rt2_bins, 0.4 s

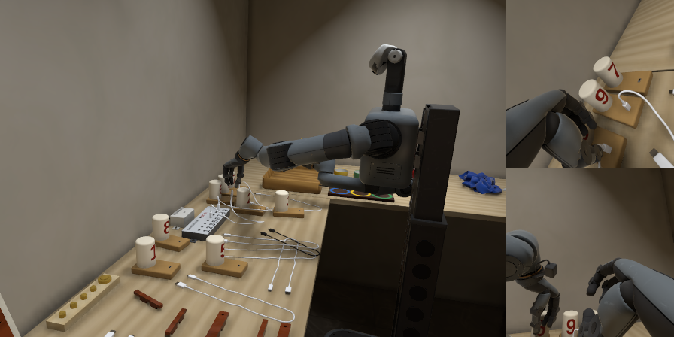R 506 -161 183, 80 38 -47, 60 -40 69, 9, tips 17 28 108, 26 65 109, 6 44 75, -13 40 67. L 676 -68 96, 7 4 -100, -89 46 -4, 24, tips 17 -26 123, 25 -67 124, 6 -67 124, -13 -40 67. Base. Camera 48 1438 607, 32 -91 -26, -94 -34 3

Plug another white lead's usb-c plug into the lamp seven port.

0 148 118 110 80 173 139 224 128 127 128 128 129 128 128 128 128 128 128 128 125 134 159 118 126 129 165 128 131 128 128 125 128 128 125 128 128 128 128 128 128 128
